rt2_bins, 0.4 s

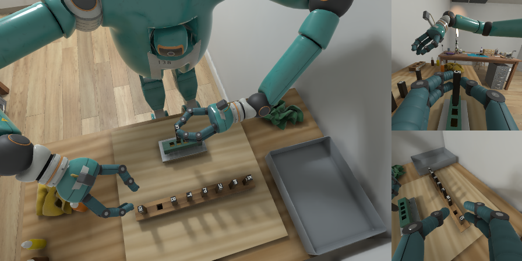R 585 -259 1033, 44 63 -64, 82 -58 -1, 26, tips 0 -22 146, 12 21 146, -12 21 146. L 449 -85 1007, -6 -99 -8, -100 6 0, 9, tips 0 13 145, 12 -13 147, -12 -13 146. Base. Camera 722 -161 1551, -42 18 -89, 36 93 3

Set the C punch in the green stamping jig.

0 128 128 128 128 128 128 202 128 128 128 128 128 128 128 128 128 128 128 103 129 130 129 255 128 128 128 128 128 128 128 128 128 128 128 128
